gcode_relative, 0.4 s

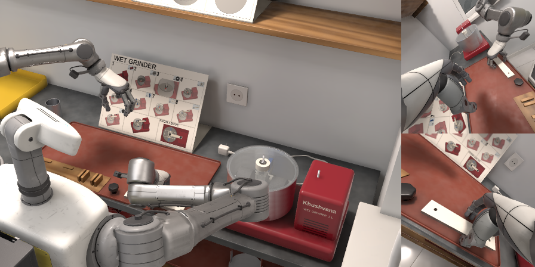R 535 13 21, 0 0 -100, 100 7 0, 51, tips 13 16 134, 26 83 135, 7 83 135, -11 43 72. L 656 230 238, 0 -1 -100, -22 98 -1, 54, tips 13 -16 134, 26 -85 136, 7 -86 136, -11 -44 71. Base. Camera -503 -682 1197, 72 37 -59, 46 -89 1

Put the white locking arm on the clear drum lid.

T1 G91 G1 X-3.0 Y-0.4 Z0.5 A0.0 B0.0 C0.0 S38.0
T1 M100 (thumb) 0.9 5.8 -0.1
T1 M100 (index) 0.0 -6.2 0.0
T1 M100 (middle) 0.0 -6.2 0.0
T2 G91 G1 X0.0 Y0.0 Z0.0 A0.0 B0.0 C0.0 S54.1
